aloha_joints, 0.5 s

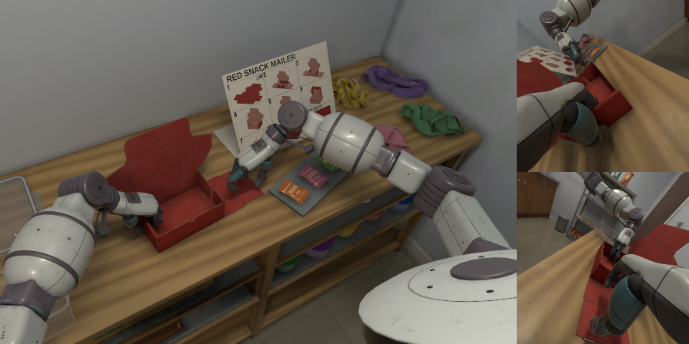R joints 83 43 -59 78 108 -71 -66, 776 -175 54, 0 18 -98, 2 98 18, 43, tips 22 12 152, 23 96 142, 9 54 93. L joints 93 40 -76 79 103 -62 -62, 793 140 23, 8 1 -100, -1 100 1, 3, tips 22 -52 151, 29 -76 153, 5 -75 154. Torso joints 461. Base. Camera 115 306 1034, 52 -41 -75, -53 -84 10
[1.619, 0.705, -1.325, 1.387, 1.794, -1.086, -1.077, 0.03, 0.022, -0.052, 0.151, 0.029, -0.076, 0.153, 0.005, -0.075, 0.154, 1.450, 0.743, -1.026, 1.368, 1.890, -1.237, -1.154, 0.36, 0.022, 0.012, 0.152, 0.023, 0.096, 0.142, 0.009, 0.054, 0.093, 0.461, 0.000, 0.000, 0.000]

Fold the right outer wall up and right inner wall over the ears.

[1.609, 0.714, -1.300, 1.329, 1.843, -1.177, -1.244, 0.00, 0.022, -0.073, 0.142, 0.030, -0.060, 0.148, 0.006, -0.068, 0.151, 1.427, 0.733, -1.029, 1.348, 1.879, -1.223, -1.181, 0.29, 0.023, 0.021, 0.142, 0.023, 0.093, 0.141, 0.008, 0.054, 0.094, 0.461, 0.000, 0.000, 0.000]
